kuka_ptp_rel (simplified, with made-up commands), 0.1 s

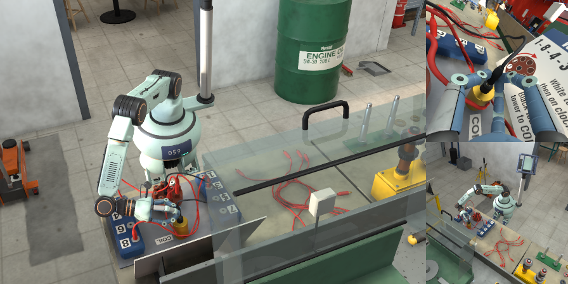R joints 38 63 71 71 95 -54, 538 -154 131, 33 92 -21, 94 -34 0, 9, tips 0 -19 146, 8 7 143, -4 7 143. Torso joints 282. Base. Camera 1617 -423 1280, -74 29 -60, 38 92 -3

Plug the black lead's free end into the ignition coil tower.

PTP_REL {A1 -0.06, A2 0.16, A3 -0.11, A4 0.04, A5 -0.06, A6 -0.03}
GRIP(0.0)
